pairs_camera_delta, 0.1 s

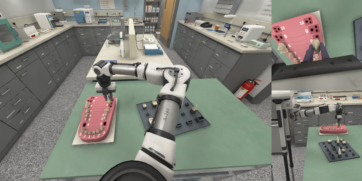R -175 53 673, 0 74 67, 100 -5 5, 23. Base. Head -3 42. Camera 609, 0 -74 -67

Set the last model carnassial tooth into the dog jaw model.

position x=+0 y=+4 z=+4 rotation rx=+0.0 ry=-0.1 rz=+0.0 grip=-23 | base forward=+0 left=+0 turn_left=+0.0 | head pan=+0.1 tilt=+0.0
